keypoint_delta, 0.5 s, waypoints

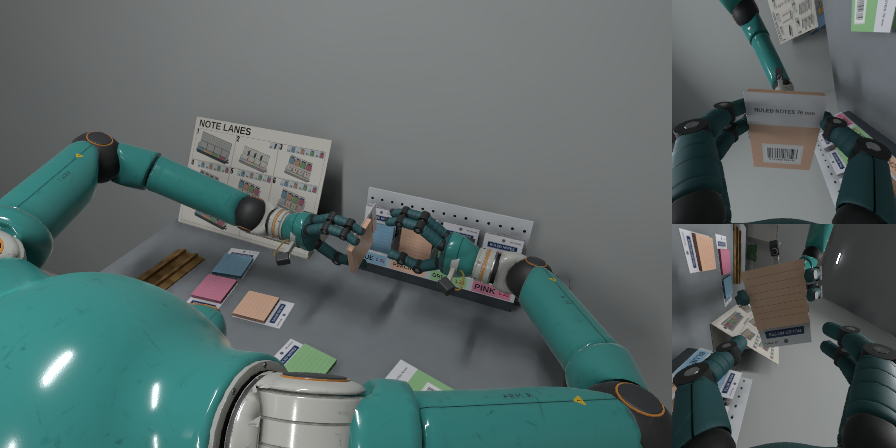R 105 465 677, -89 -4 46, -7 -97 -23, 83, tips 0 -51 146, 12 50 147, -12 50 147. L 34 481 665, 89 4 -46, 14 93 34, 71, tips 0 45 146, 12 -43 146, -12 -43 147. Base. Camera 690, 0 54 84, 100 1 0

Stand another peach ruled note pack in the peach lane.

R494502503500501501501492498t500500500i500499500m500500500 L501498501498485495502513505t500489499i500509499m500509499 B500500500
